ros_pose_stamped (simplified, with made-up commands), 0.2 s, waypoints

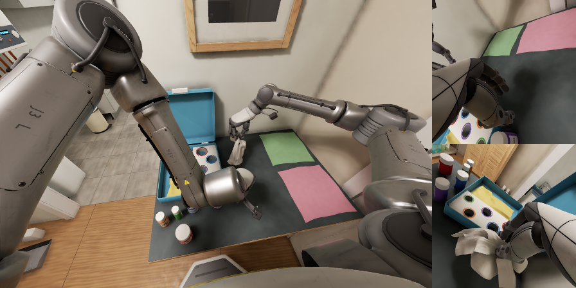R 609 -221 183, 1 1 -100, 4 100 1, 0, tips 16 38 135, 26 54 135, 7 55 136, -11 51 132. L 349 -161 154, 0 1 -100, -68 73 1, 40, tips 14 -23 134, 25 -78 135, 7 -79 135, -12 -80 131. Base. Head -12 46. Camera 135 -19 661, 68 -14 -72, -20 -98 0
right_pose: {position: {x: 0.6094, y: -0.2206, z: 0.1835}, orientation: {x: 0.019, y: 1.000, z: 0.004, w: 0.006}}
right_gripper: {position: 0.0000}
right_thumb: {thumb_x: 0.0164, thumb_y: 0.0381, thumb_z: 0.1350}
right_index: {index_x: 0.0255, index_y: 0.0541, index_z: 0.1354}
right_middle: {middle_x: 0.0068, middle_y: 0.0545, middle_z: 0.1365}
right_ring: {ring_x: -0.0113, ring_y: 0.0513, ring_z: 0.1319}
left_pose: {position: {x: 0.3485, y: -0.1607, z: 0.1536}, orientation: {x: -0.367, y: 0.930, z: 0.004, w: 0.000}}
left_gripper: {position: 0.0396}
left_thumb: {thumb_x: 0.0140, thumb_y: -0.0227, thumb_z: 0.1338}
left_index: {index_x: 0.0246, index_y: -0.0782, index_z: 0.1352}
left_middle: {middle_x: 0.0065, middle_y: -0.0787, middle_z: 0.1351}
left_ring: {ring_x: -0.0115, ring_y: -0.0795, ring_z: 0.1314}
base: {forward: 0.0000, left: 0.0000, turn_left: 0.000}
head: {pan: -0.202, tilt: 0.799}

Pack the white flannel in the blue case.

right_pose: {position: {x: 0.6085, y: -0.2314, z: 0.1830}, orientation: {x: 0.018, y: 1.000, z: 0.005, w: 0.002}}
right_gripper: {position: 0.0001}
right_thumb: {thumb_x: 0.0193, thumb_y: 0.0638, thumb_z: 0.1252}
right_index: {index_x: 0.0222, index_y: 0.0427, index_z: 0.1305}
right_middle: {middle_x: 0.0059, middle_y: 0.0455, middle_z: 0.1320}
right_ring: {ring_x: -0.0112, ring_y: 0.0509, ring_z: 0.1317}
left_pose: {position: {x: 0.3498, y: -0.1639, z: 0.1526}, orientation: {x: -0.367, y: 0.930, z: 0.002, w: 0.001}}
left_gripper: {position: 0.0390}
left_thumb: {thumb_x: 0.0138, thumb_y: -0.0228, thumb_z: 0.1338}
base: {forward: 0.0000, left: 0.0001, turn_left: 0.000}
